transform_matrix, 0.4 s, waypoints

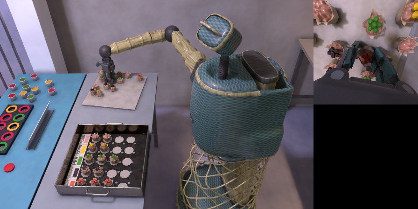R 621 -678 42, 2 0 -100, -56 -83 -1, 44. Base. Camera 530 1080 1261, -10 -75 -65, -98 18 -5
matrix: 0.828 -0.560 0.017 0.621 -0.560 -0.828 0.001 -0.678 0.013 -0.010 -1.000 0.042; gripper: 0.044
base: 0.000 0.000 0.000

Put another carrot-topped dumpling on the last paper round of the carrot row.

matrix: 0.829 -0.560 0.013 0.621 -0.560 -0.829 0.006 -0.676 0.008 -0.012 -1.000 0.042; gripper: 0.041
base: 0.000 0.000 0.001
